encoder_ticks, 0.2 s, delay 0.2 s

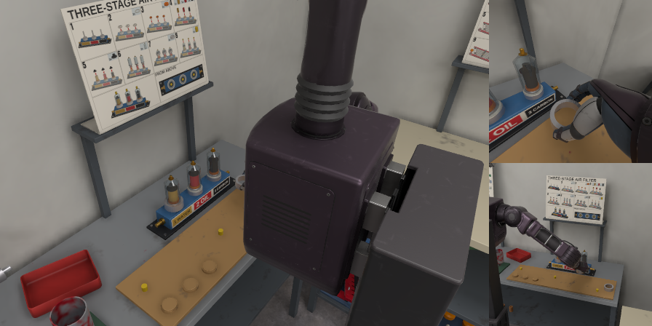R joints -15 59 -21 96 -9 -41 140, 410 -427 93, 55 22 -81, 36 -93 0, 52, tips 13 4 105, 20 68 105, 5 69 105, -8 33 51, -18 33 46. Torso joints 851. Base. Camera -91 410 852, 42 -70 -58, -85 -53 2
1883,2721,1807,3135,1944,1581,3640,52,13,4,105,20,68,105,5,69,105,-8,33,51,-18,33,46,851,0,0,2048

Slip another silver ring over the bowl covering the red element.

2041,2769,1748,3229,2110,1491,3490,37,14,27,103,19,57,104,5,58,103,-8,34,48,-18,34,44,850,0,0,2048
